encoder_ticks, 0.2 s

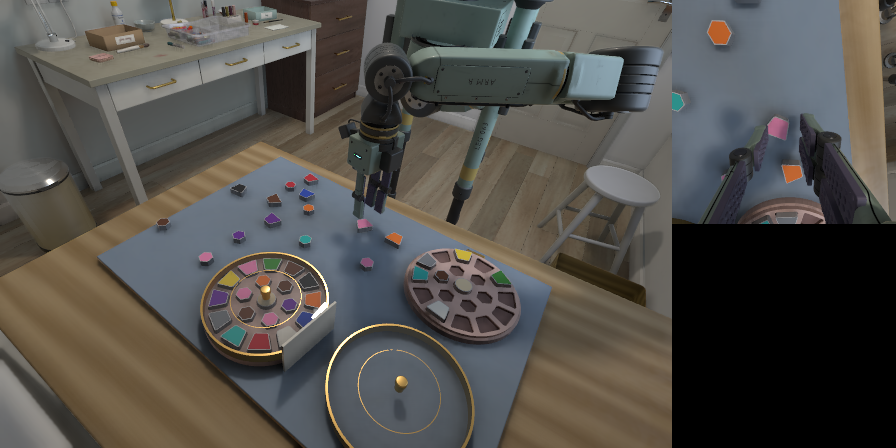R joints -71 109 76 133 67 88 48, 557 3 844, 0 1 -100, -93 36 0, 33. Torso joints 550. Base. Camera 1069 176 1257, -68 -32 -66, -47 88 7
1237,3285,2908,3561,2809,3045,2589,33,550,0,0,2048

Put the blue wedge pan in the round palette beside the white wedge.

1358,3281,2914,3561,2812,3038,2396,33,550,0,0,2048
